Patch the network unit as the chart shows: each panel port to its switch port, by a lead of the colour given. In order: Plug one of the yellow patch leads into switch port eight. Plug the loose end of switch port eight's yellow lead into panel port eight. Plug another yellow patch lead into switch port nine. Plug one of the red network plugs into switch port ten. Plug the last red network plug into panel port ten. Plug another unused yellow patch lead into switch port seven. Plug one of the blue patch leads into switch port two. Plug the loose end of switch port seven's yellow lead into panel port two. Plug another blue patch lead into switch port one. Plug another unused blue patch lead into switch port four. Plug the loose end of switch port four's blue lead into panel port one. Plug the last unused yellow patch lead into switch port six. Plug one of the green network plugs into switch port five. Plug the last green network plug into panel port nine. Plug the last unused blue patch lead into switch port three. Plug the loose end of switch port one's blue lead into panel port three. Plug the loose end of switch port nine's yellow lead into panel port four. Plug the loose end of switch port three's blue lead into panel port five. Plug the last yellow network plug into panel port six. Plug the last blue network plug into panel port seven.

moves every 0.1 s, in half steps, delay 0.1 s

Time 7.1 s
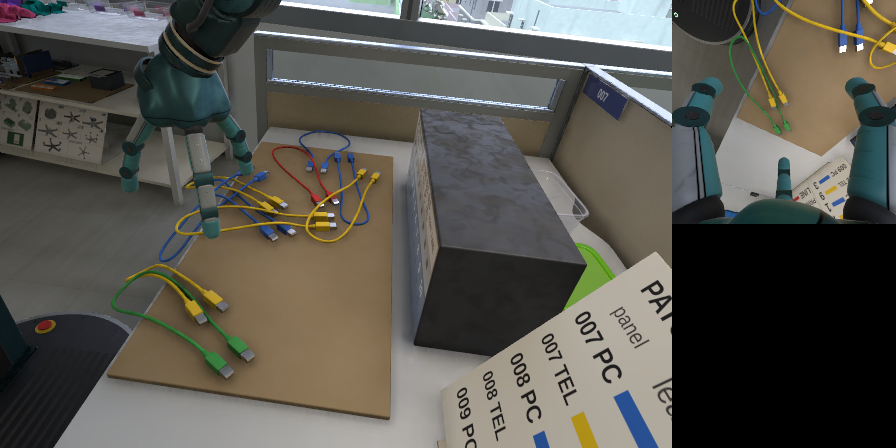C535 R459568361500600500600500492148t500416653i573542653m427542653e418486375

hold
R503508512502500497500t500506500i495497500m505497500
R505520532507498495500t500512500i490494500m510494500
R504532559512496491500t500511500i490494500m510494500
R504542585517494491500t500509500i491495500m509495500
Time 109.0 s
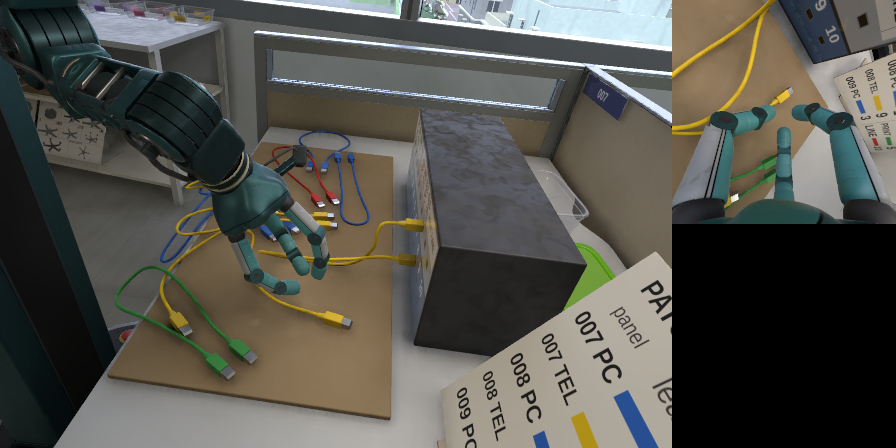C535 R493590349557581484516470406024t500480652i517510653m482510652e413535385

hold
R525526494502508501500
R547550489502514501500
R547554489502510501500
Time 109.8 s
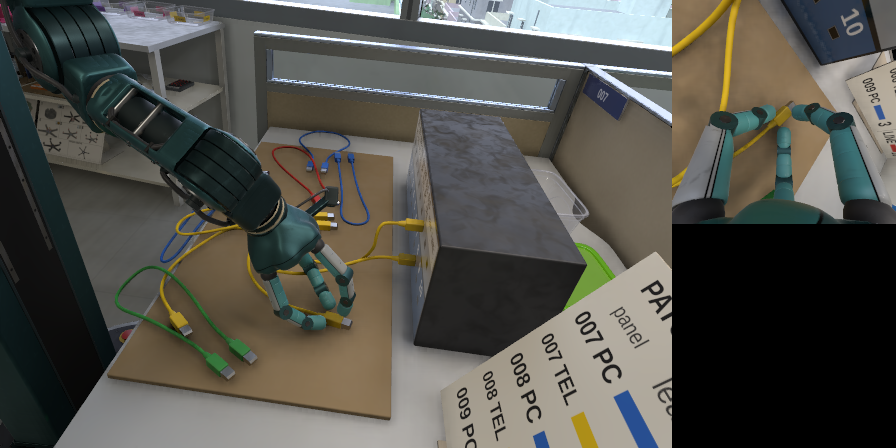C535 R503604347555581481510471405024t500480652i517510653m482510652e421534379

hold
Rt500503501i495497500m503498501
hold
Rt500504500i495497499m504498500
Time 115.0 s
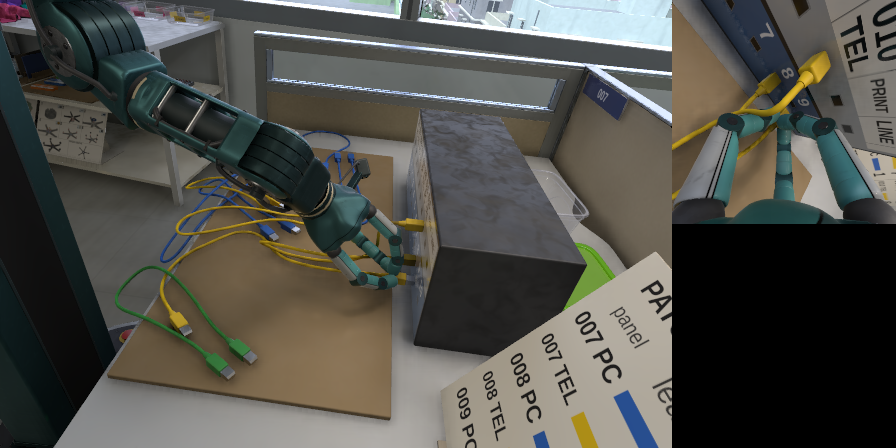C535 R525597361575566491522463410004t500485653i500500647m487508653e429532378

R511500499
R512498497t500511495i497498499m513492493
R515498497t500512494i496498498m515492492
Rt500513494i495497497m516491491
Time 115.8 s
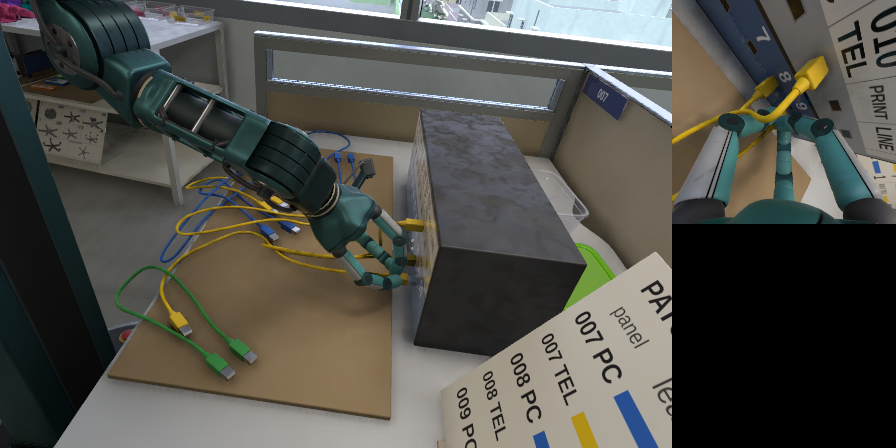C535 R526597361575566491523463410005t500485653i497499646m487508652e431532377

R493500499
R490502500
R489502501t500510496i500500501m512493494
R492500501
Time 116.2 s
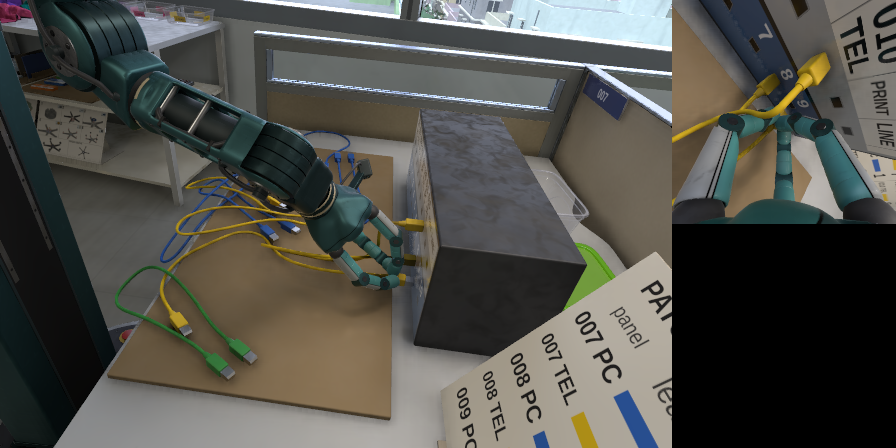C535 R525597361575566491522463410005t500485653i497498646m487508652e429532378

hold
hold
hold
R503498500501504506500
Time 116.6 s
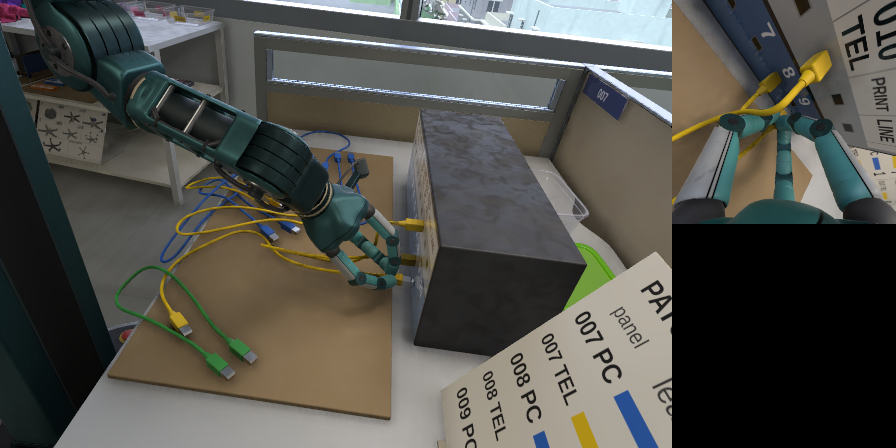C535 R524597361575566491522462410005t500485653i498499647m487508653e428533378

R504494501500506510500
R504492501500508513500
R504494501500508513500
R508496499501504508500
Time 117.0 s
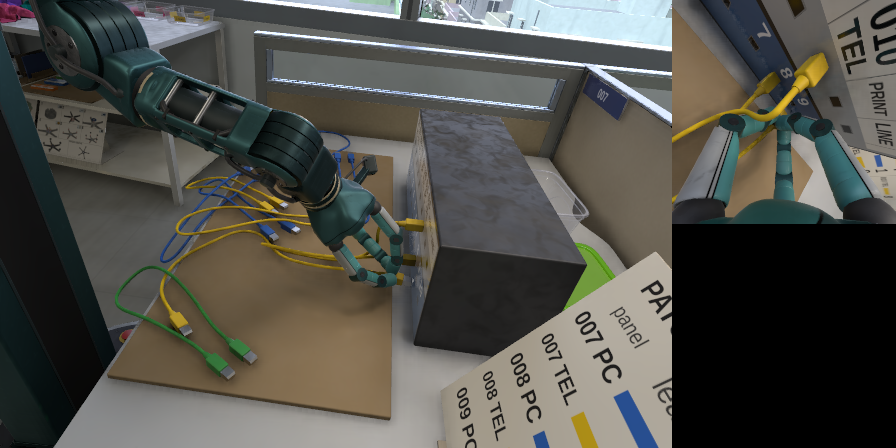C535 R524596361569571488521464409005t500485653i498499647m487508653e430532379

R511500499
R511500499t500511495i498499499m514492493
R511498499t500512494i497498498m515491492
R511498499t500514493i496498497m517490491
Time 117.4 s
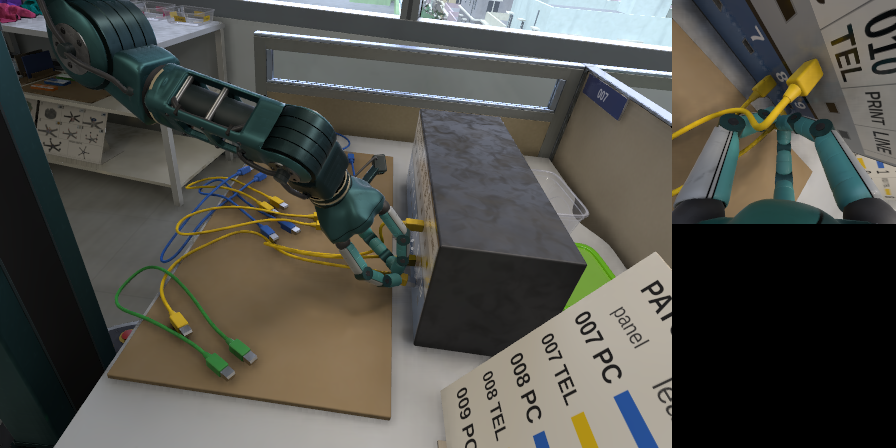C535 R526596361567573487521465409005t500485653i497499647m487508653e432531378

R511500499i495497496m517490490
R511500499
R511500499
hold
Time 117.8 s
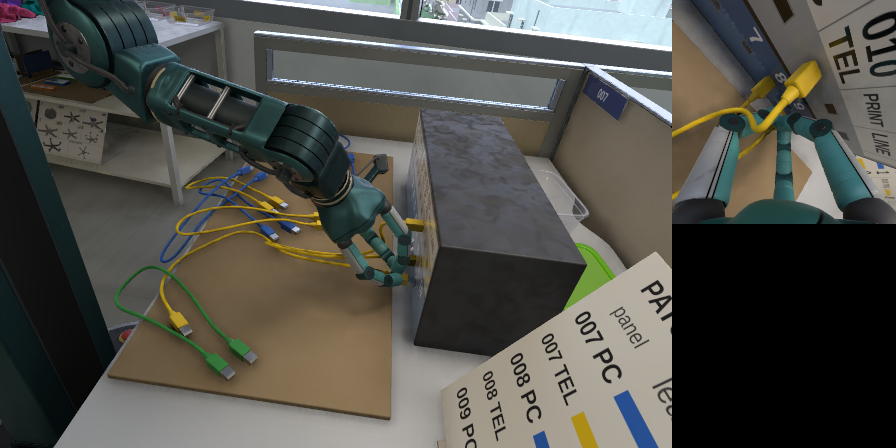C535 R527596361567573488521465409005t500486653i497498646m487508653e434531377

hold
hold
R503500500
R494500501
R489502501
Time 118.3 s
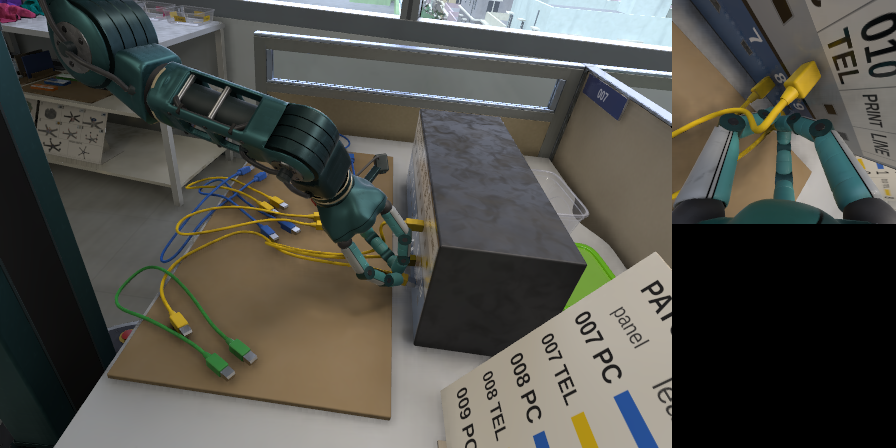C535 R527595361567573487521465409005t500486653i497498646m487507653e433531378

R488502503
R492498501t500510495i500500501m513493493
hold
hold
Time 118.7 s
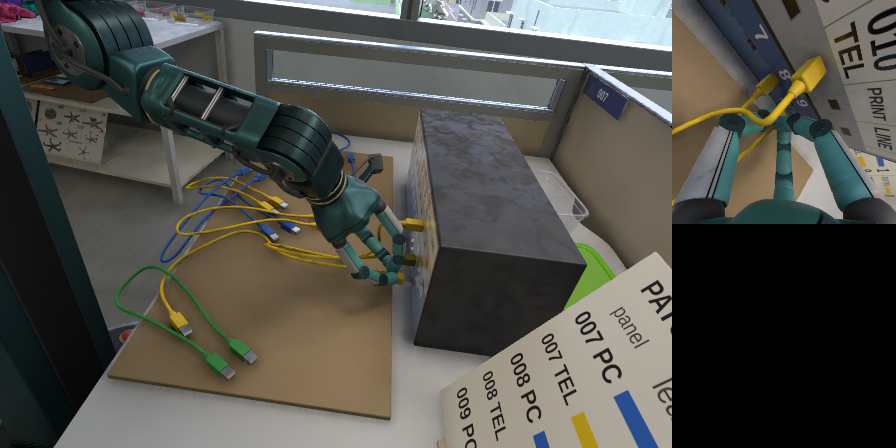C535 R525596361568573487521465409006t500486653i497498646m487507653e431532378

R500502500
hold
hold
R492500501
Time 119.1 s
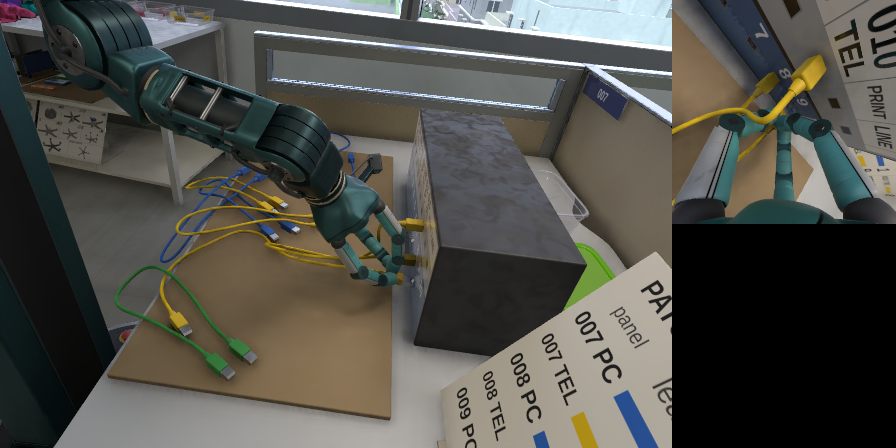C535 R525596361568573487521465409006t500485653i497498647m487508653e431532378

R482502504
R476502504
R479500501
R486502502
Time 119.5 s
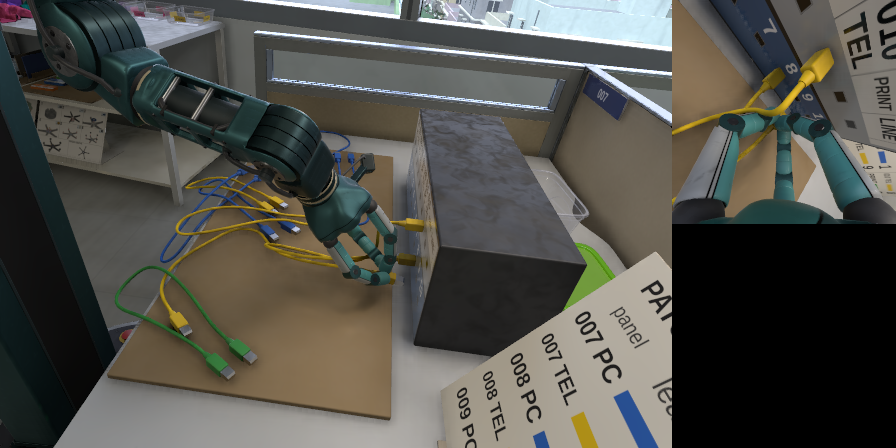C535 R522596361567573488521465409006t500485653i497498647m487508653e428533379

R494502501
hold
hold
hold
R484500498
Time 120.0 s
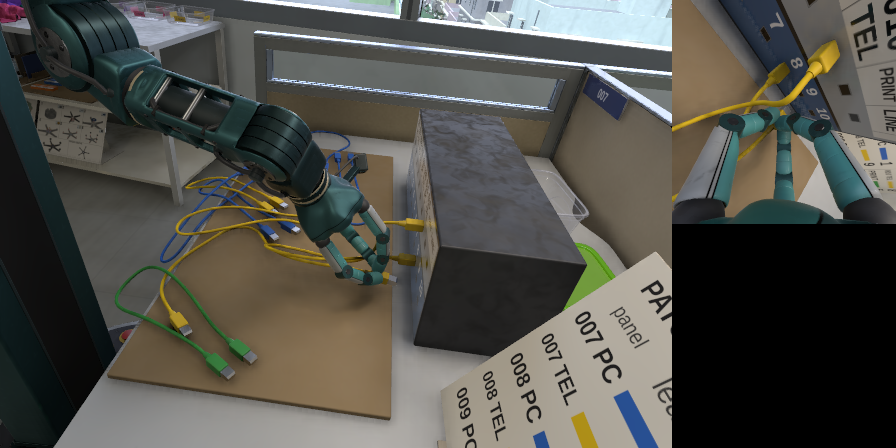C535 R520596361568573487521465409006t500485653i497498647m487508653e426533380

R468500492
R456506475
R452512454500502500500
R447518445501504498500
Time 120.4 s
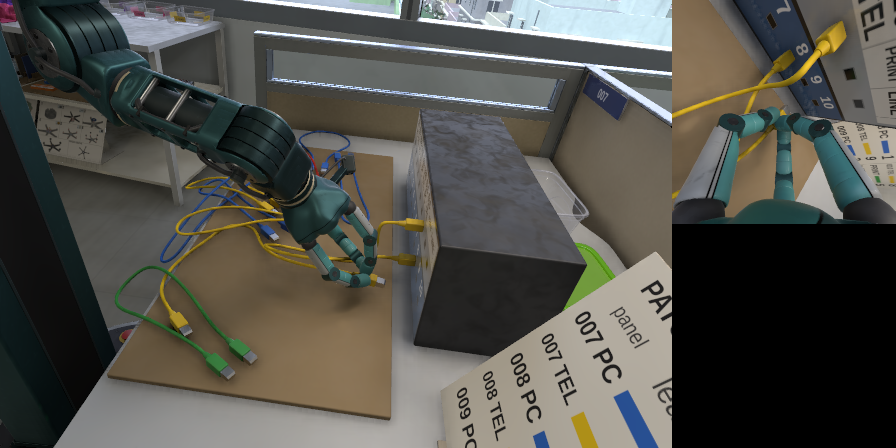C535 R514597359568573487521465409006t500485653i497498647m487508653e422534381

R450520448501504498500
R468522467i500500499
R489522489t500511495i499500499
R500518500
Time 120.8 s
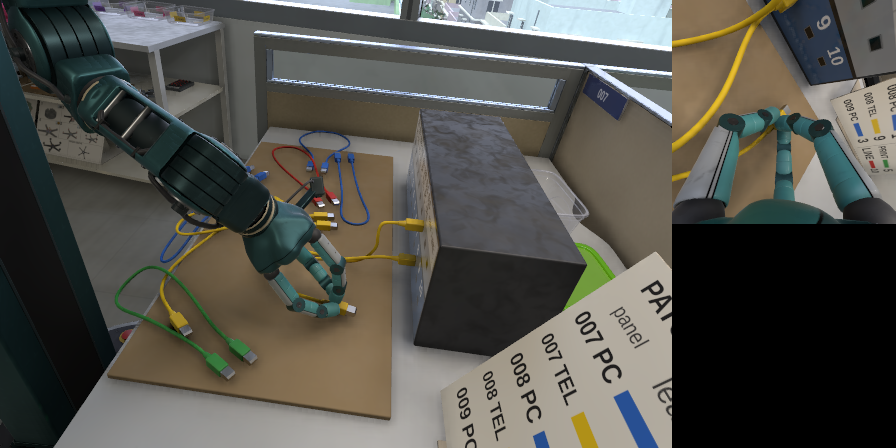C535 R504601349568572487519466408006t500485653i497498647m487507653e419534380

R502510501t500510495i501500500
R501504498t500506496i506503502m508496495
Rt500497499i516509505m499501499
Rt500491500i522513506m493504500
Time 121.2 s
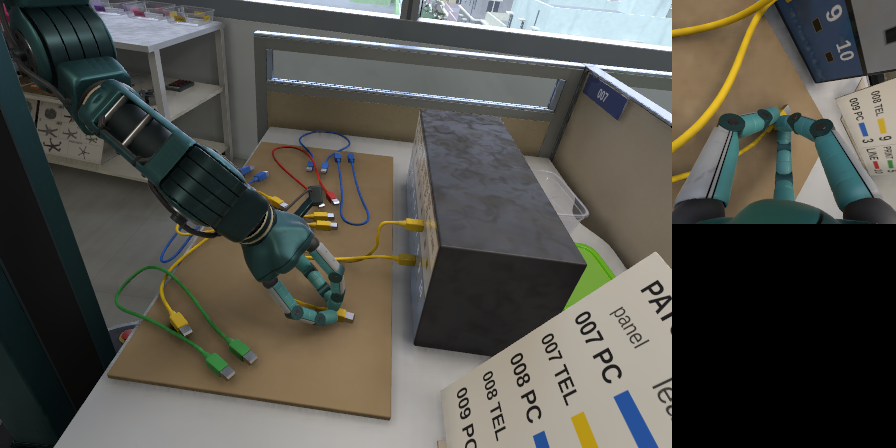C535 R504603349568572487519465408005t500485653i498499647m487508653e420534379

Rt500491500i519511504m492505500
Rt500493500
Rt500498500m497502500
hold
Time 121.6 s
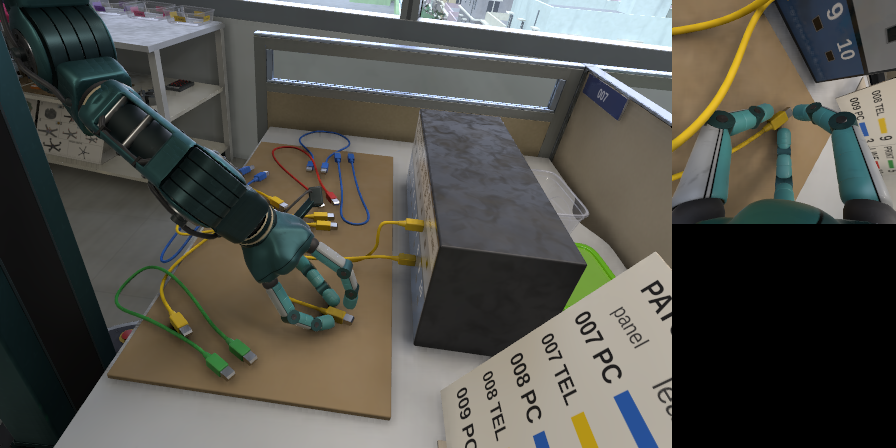C535 R504603349568572487519465408030t500476652i519511652m480512652e420534379

R500498500
R500486500
R496472502t500503500i498499500m502499500
R477464507t500502499i498499499m502499499
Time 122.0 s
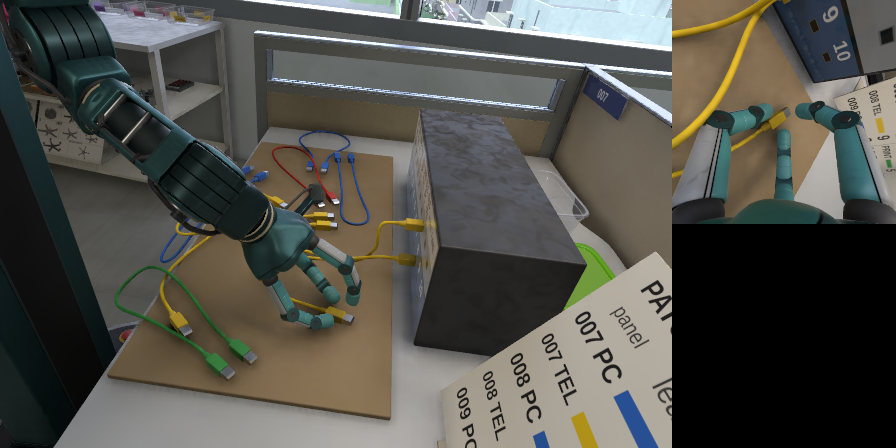C535 R504601349568572487518465408032t500476653i521512652m479512652e420534379

R456464511t500506498i493496497m507496497
R446464511t500501500i499500500m501500500
R449466510t500503499i496498499m504498499
R468476508t500499501i502501502m498501502
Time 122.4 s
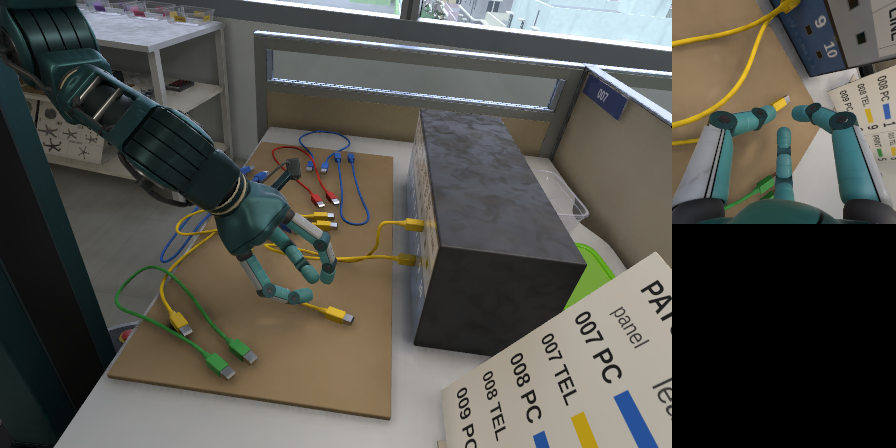C535 R495594351568572487519466408024t500480652i517510651m483510651e412535385

R490486503t500501500i499499500m501499500
Rt500506498i493496497m507496497
Rt500501500i498499500m502499500
R500500500t500498501i502501501m498501501
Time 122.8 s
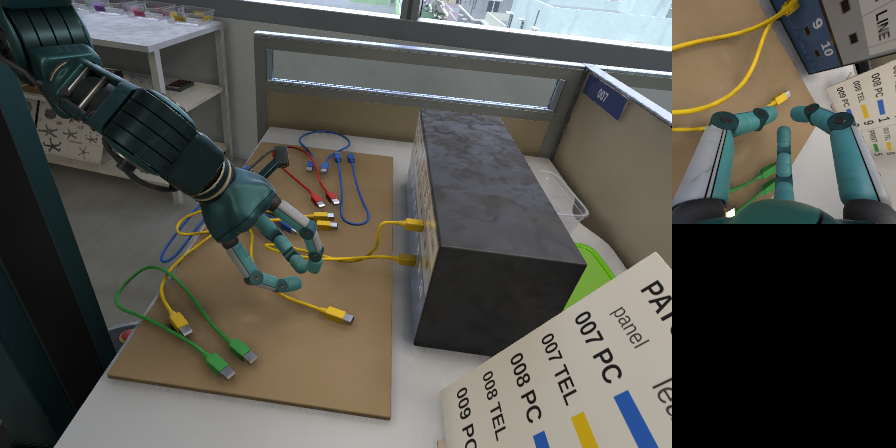C535 R493591351568572487519466408016t500484651i514508650m486508650e409536388

Rt500496502
R499500502500502500500i503502501m497502501
R502498504500510503500
R504496508501516506500
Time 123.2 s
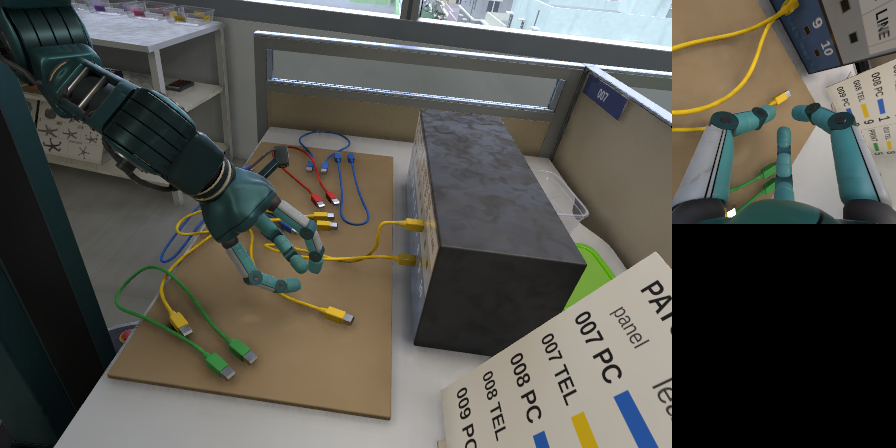C535 R492591351567572486517466408023t500480652i517510652m483510652e409536388

R504500511502520507500
R504502511502522507500
R504502508502516504500
R502502504500508503500
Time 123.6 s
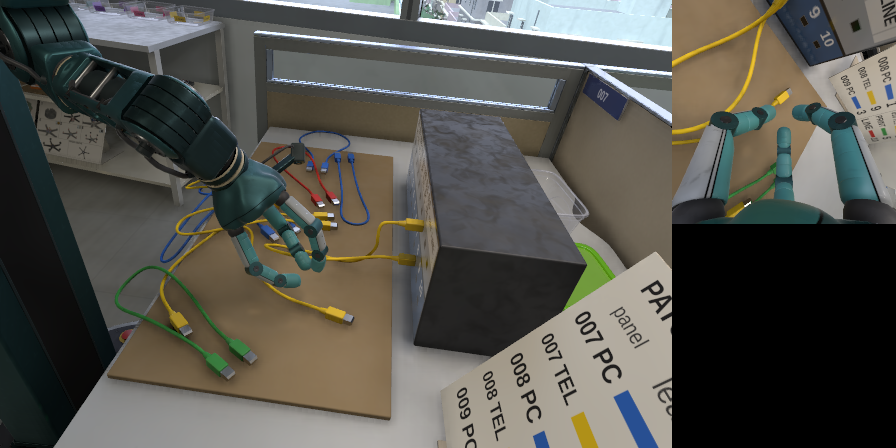C535 R493591353561576477505467406024t500480653i518510652m482510652e407536390

hold
R500502500500502500500
hold
hold
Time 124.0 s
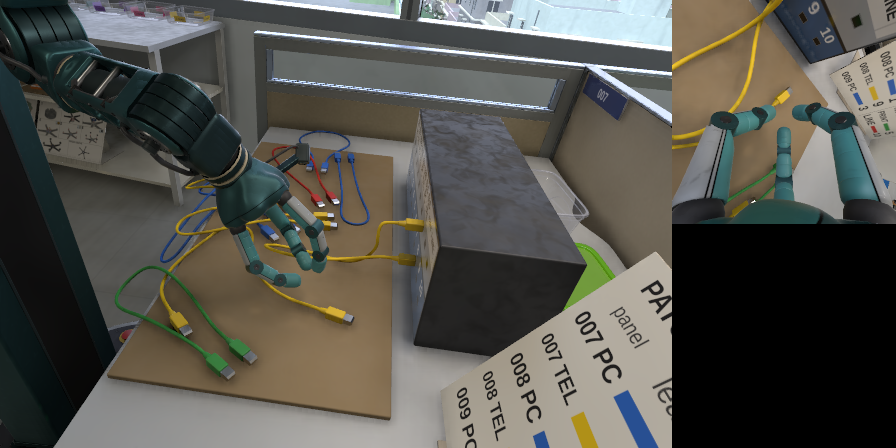C535 R493591353560576475503467406024t500480653i518510652m482510652e407536390

hold
R526522490
R549544477
R549550477502502501500
R534546483
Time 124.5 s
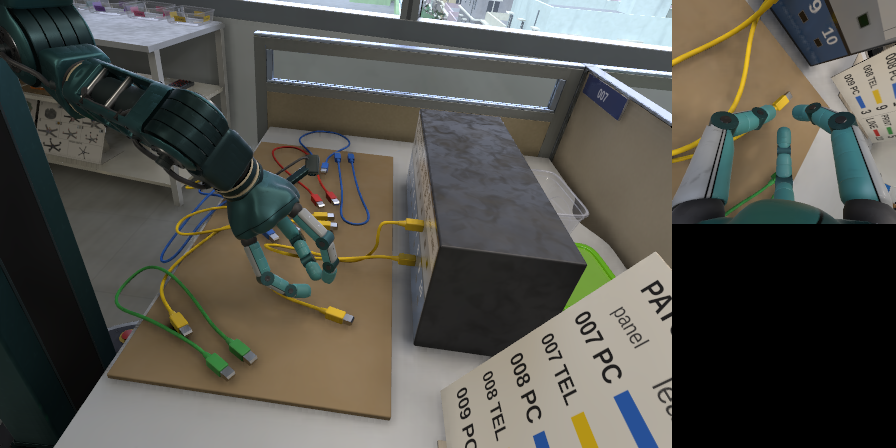C535 R498596351560576475503467406024t500480653i518510652m482510652e411535386

R519538492500500500500
R510530497
R504516501
R501508498
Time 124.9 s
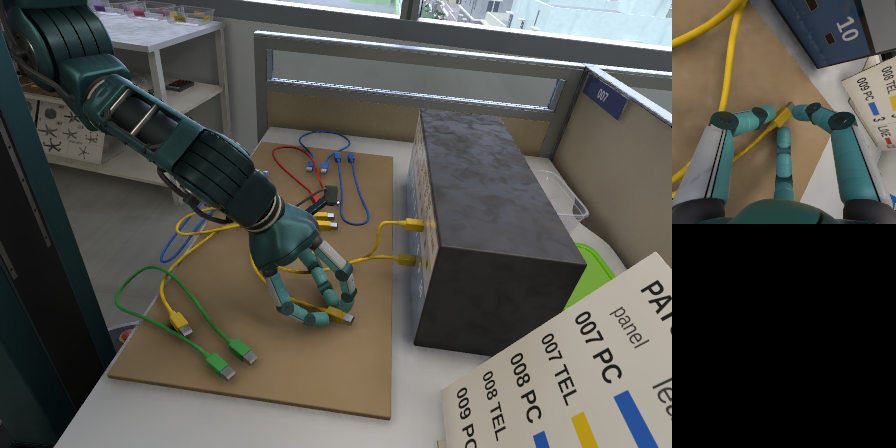C535 R504604349559577476502468405023t500481652i518510652m482510652e418535382

Rt500498501
Rt500501501i499499501m501499501
Rt500503501i497498501m503498501
Ri496498500
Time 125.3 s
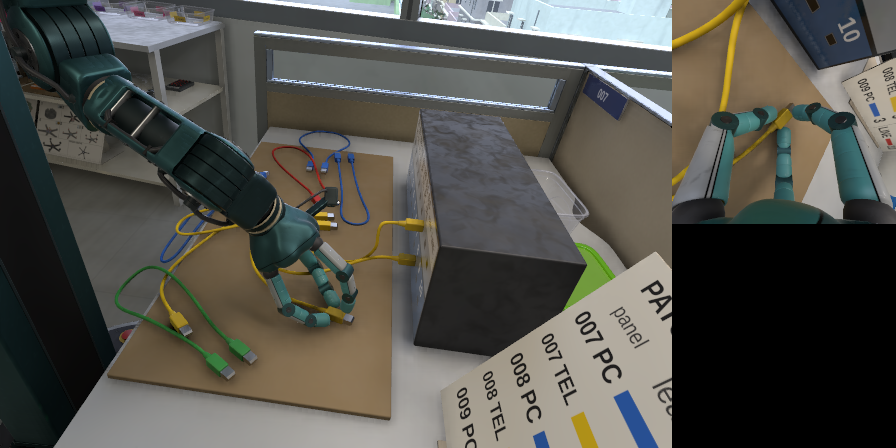C535 R504605349560576476503468405023t500482652i518510652m483510652e418535382

Rt500503500i495497499m504497500
R501506498t500506497i491495495m509495495
Rt500514493i483490489m518490489
Rt500519490i478487485m524486484
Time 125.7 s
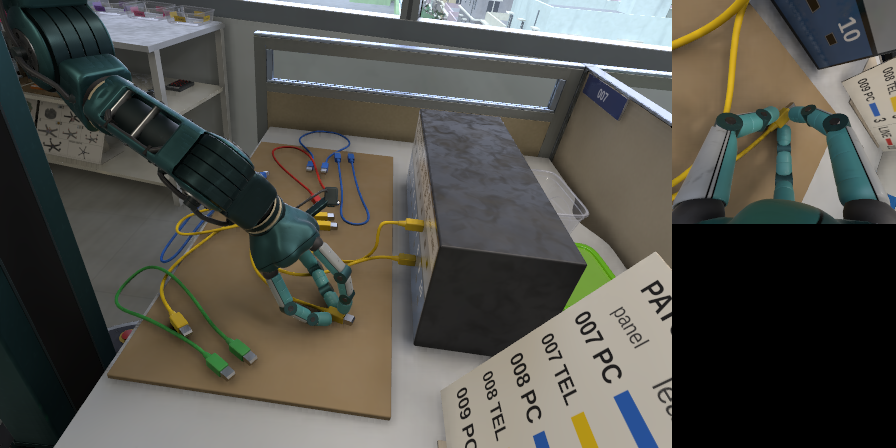C535 R504605349560576476502468405014t500485652i512507651m486508653e418535382

R500504497i484491490
Ri488493492
R498506499
hold
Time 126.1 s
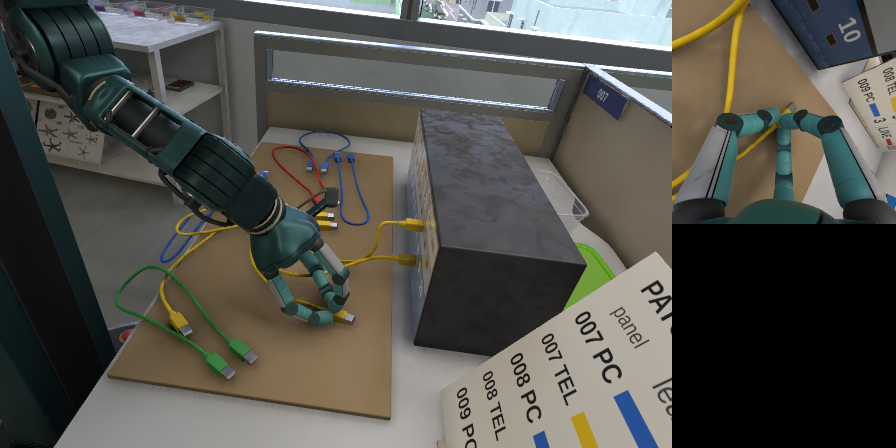C535 R504605349560576475502468405005t500486652i503501646m487507652e418535382

hold
R498502499t500516492i492495496m520488487
R498498499500502503500t500506496i502501502m510494494
Rt500495500i514508507m497502499
R500498500500500500500t500496501i515508508m497502501
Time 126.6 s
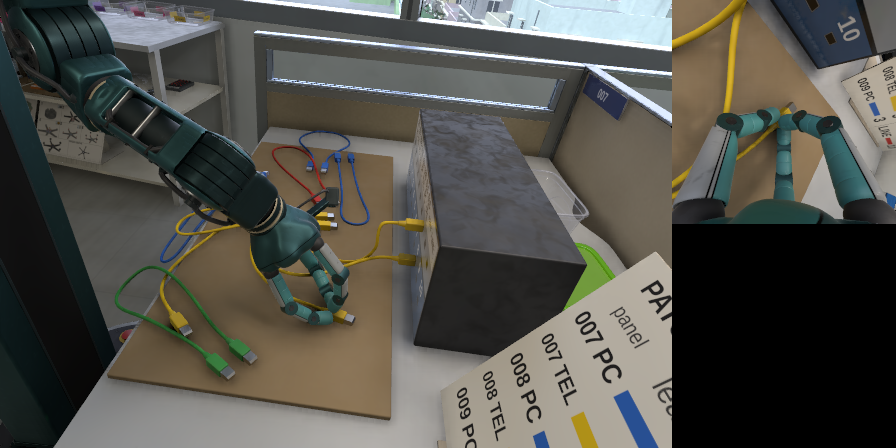C535 R504604349559577475502468405005t500485652i502501645m487508652e418535382

R499498502497500490500t500495501i515509506m496502501
R496498502494500485500i506504502m497502501
R496500502494500488500t500499500m499501500
R500502500
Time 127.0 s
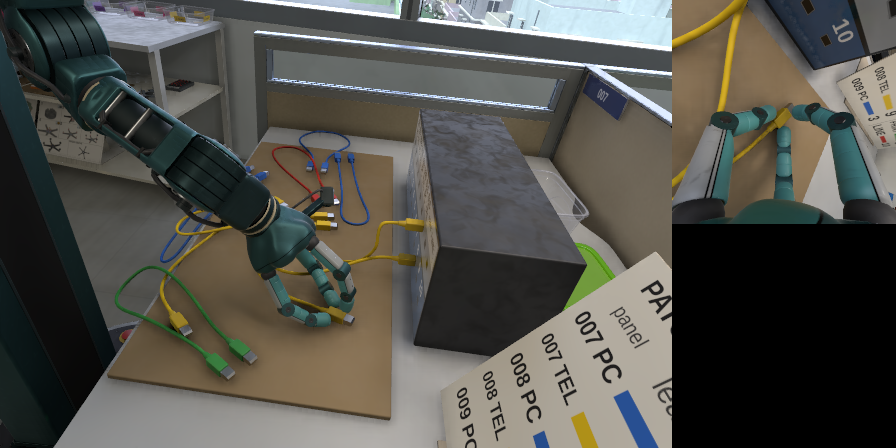C535 R503604349564572473500465406024t500480652i518510652m483510652e416535383

hold
hold
Rt500502500i498499500m502499500
Rt500505500i496498500m504498500
R500502500i496498500m504498500
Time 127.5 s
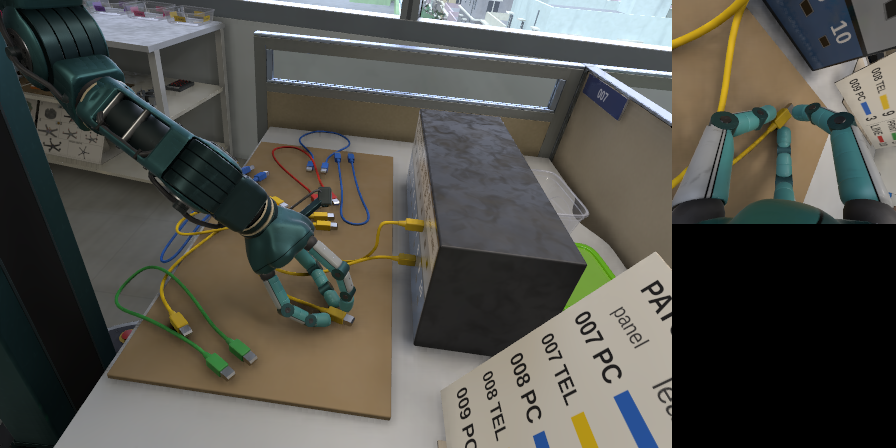C535 R504604349565571473499465406023t500481652i517510652m483510652e415535384

Rt500502500i497498499m503498499
Rt500509496i488493494m513493494
Rt500516492i480489488m521488487
Rt500519490i480488487m523487485
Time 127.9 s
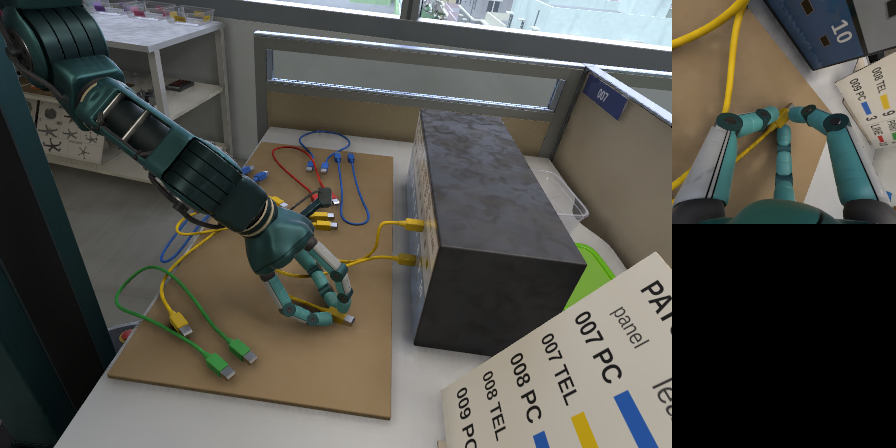C535 R504604349565571473499465406013t500484652i511506651m486508652e415535384

Rt500517491i489493492m521488486
Rt500515492i494497496m519489488
Rt500513493i497498498m517490490
Rt500512494i498499500m515491491
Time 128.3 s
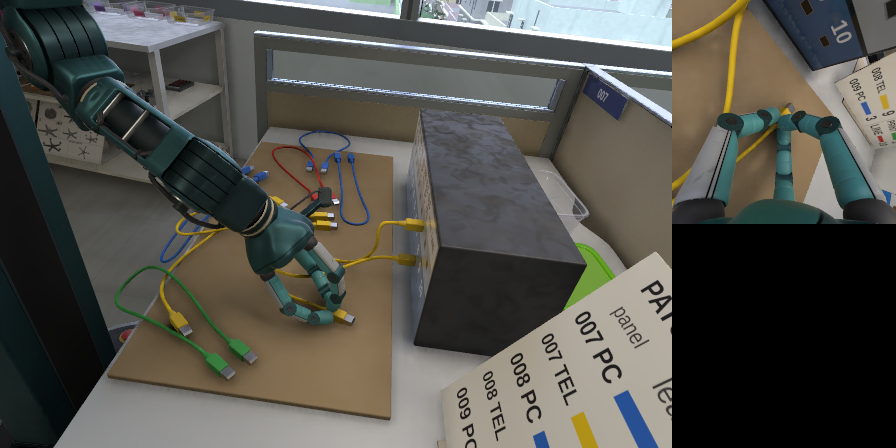C535 R504604349565571473499465406003t500486652i501500645m487507652e415535384

Rt500511495i499500501m514492492
Rt500510495i500500501m514492493
R500500500t500510496i501501502m512493494
R500494500t500509496i502501502m511494494
R502484501t500508497i504502503m510494495
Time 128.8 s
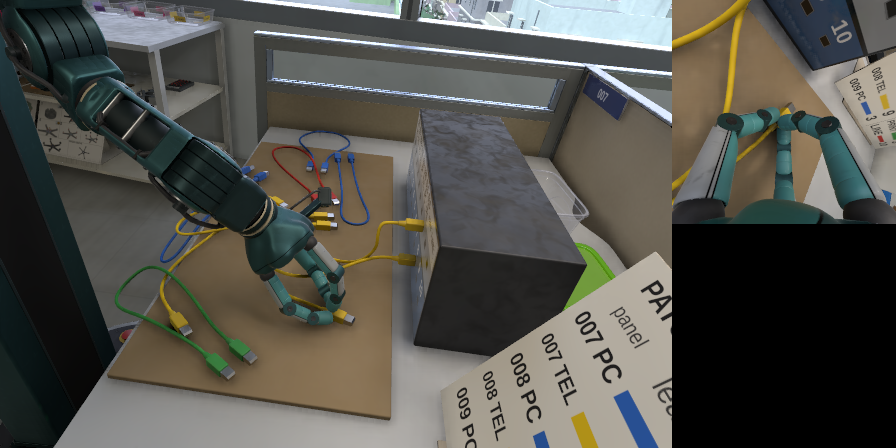C535 R504604349565571473499465406004t500485652i501501645m487508653e415535384

R508474506t500506497i504503503m508495496
R517470514500498500500t500505498i505503503m506496497
R530476524500484497500t500504499i505503503m505497498
R541484532499470494500m504498498
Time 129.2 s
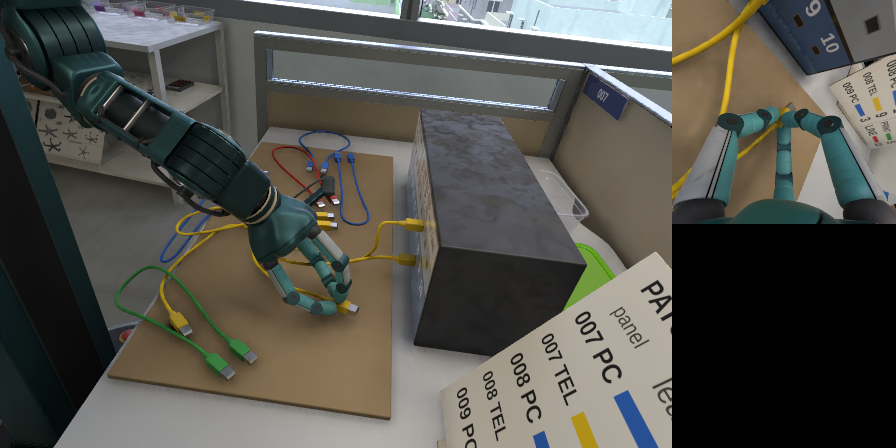C535 R505600351565571473500465406008t500485653i505503649m487508653e414535385

R544488538499464494500t500503498i503502501
R543490536498466496500t500503499i502501501m504498499
R530494526500478497500i502501501
R516496515m503498499
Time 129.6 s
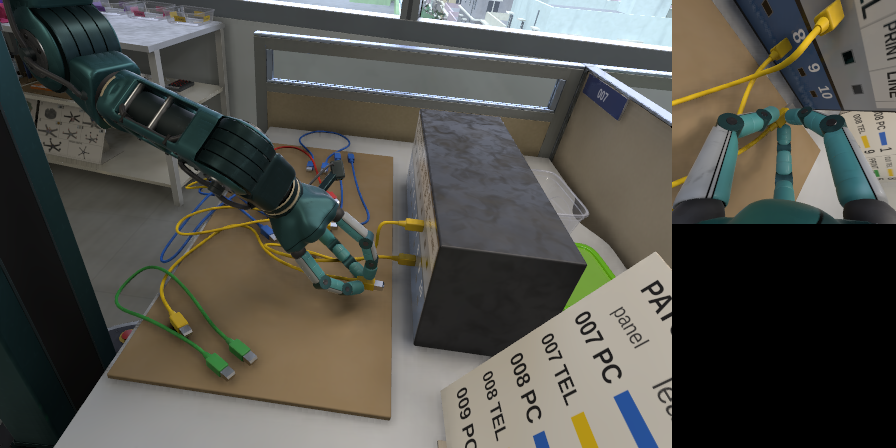C535 R514597358572569488520463409012t500484653i509505651m486508653e421534381

R507498508500498500500
hold
hold
hold
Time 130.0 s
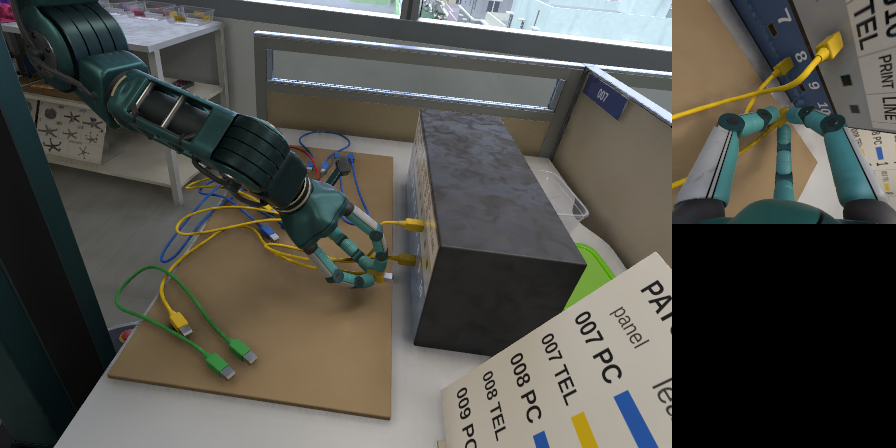C535 R516596361573568491523463410013t500484653i510506652m486508654e423534381

Ri501501500
Rt500502498
R500500500t500502499
hold
hold
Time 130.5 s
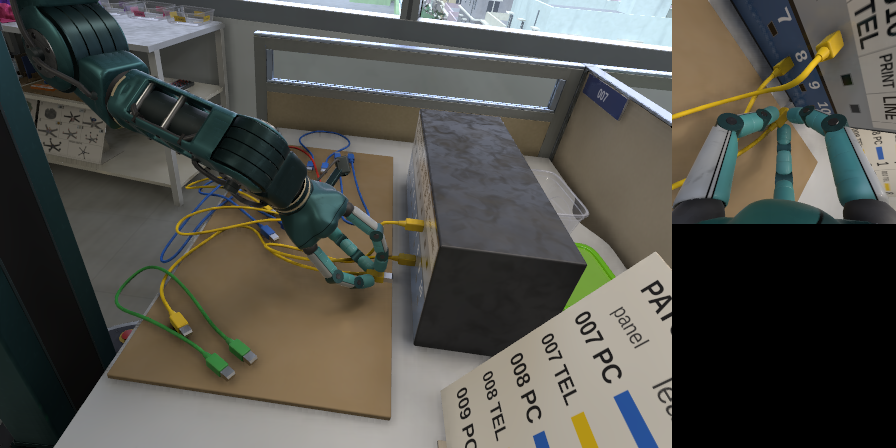C535 R516596361573568491523463410014t500484653i511507652m486508653e423534381

R508500499500498503500
R517498501501498506500
R520498500501500506500
R519500502501500506500
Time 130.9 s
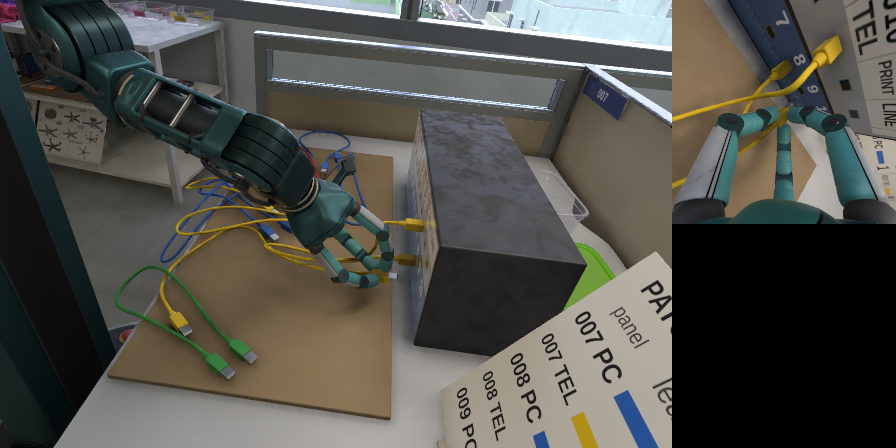C535 R519596361571570492525464410014t500484653i511507652m486508653e425533380

R519500502501498506500
R519498502502498507500
R517498501
R517500501502500504500
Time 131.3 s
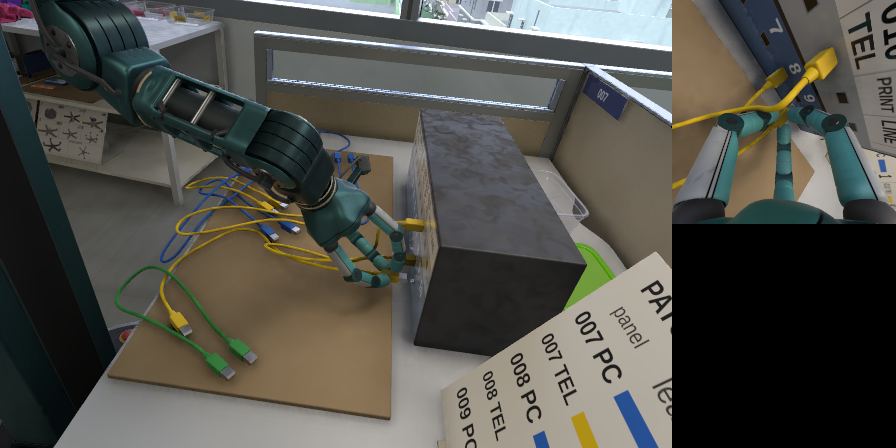C535 R522596361568573493527466410014t500484653i512507652m486508653e430532378

R514500498
R511500499
R508500499499498502500
R510498500
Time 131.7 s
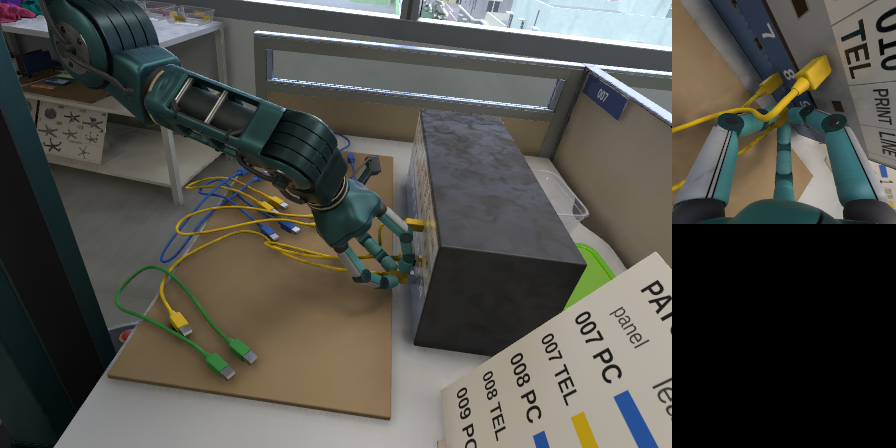C535 R525597361567574494528467410014t500484653i512507652m486508653e434531376

R511498499500500500500
R508500499
R506500499
hold
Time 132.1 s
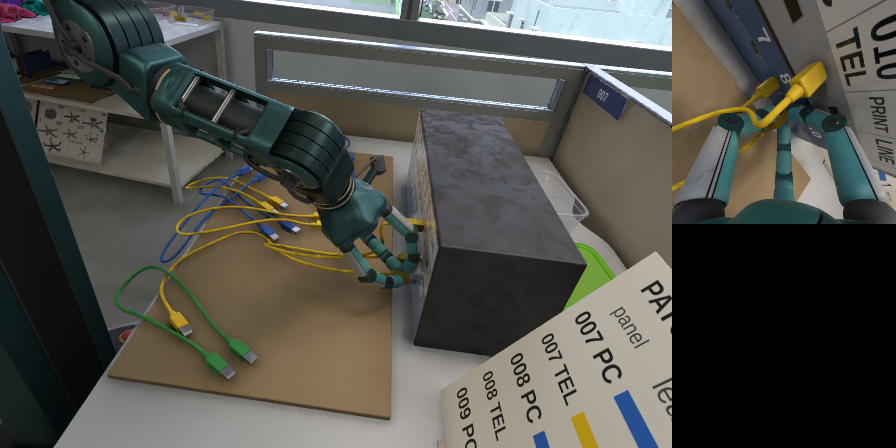C535 R527596361567574494528467410014t500484653i512507652m486508653e436530376

hold
Rt500504498i498499500m504497498
Rt500508496i494497497m509495495
Rt500511495i490494495m514492493
Rt500513494i489494493m516491491
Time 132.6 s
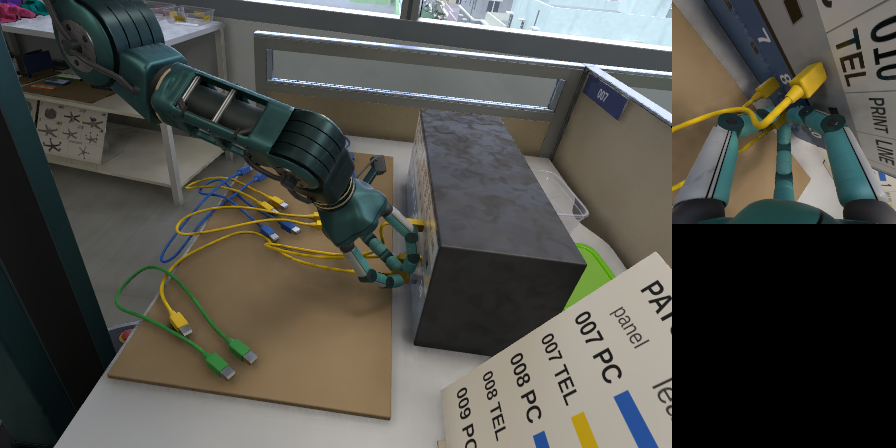C535 R527596361567574494528467410012t500485653i510506651m486508653e436530376

hold
Ri496498498
R504500498
R507500498
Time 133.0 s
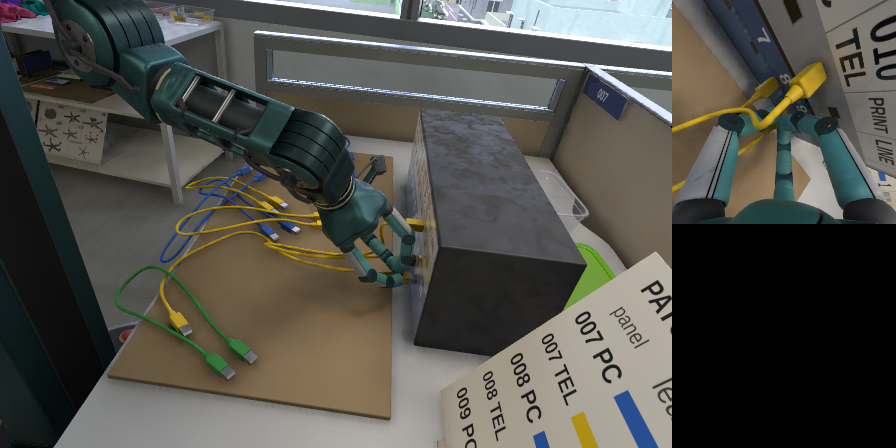C535 R527596361567574494528467410003t500485653i500500645m487508653e436530376

R508500499
R511500499
R512500497
hold
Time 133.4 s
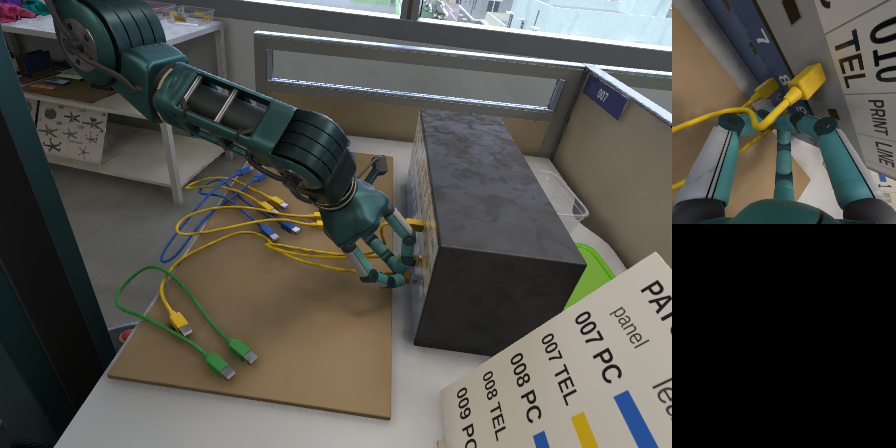C535 R527596361566575494528467410004t500485653i499500645m487508653e437530375

hold
hold
R503500500t500510495i502501501m513492492
Rt500503497i510506504m505497496
